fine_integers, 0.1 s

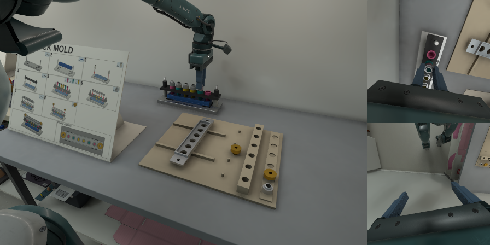R 317 -153 492, 0 0 -100, 0 100 0, 110. L 244 739 94, 0 0 -100, -33 -94 0, 21. Base. Camera 246 -42 425, -7 84 -54, 100 8 0
31672,-15342,49232,1,-31413,-19,11000,24410,73875,9410,30939,-5258,-25,2051,0,0,0

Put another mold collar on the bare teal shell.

31685,-15341,49229,-4,-31411,-24,11000,24389,73879,8880,30945,-5261,-35,969,-10,-16,2
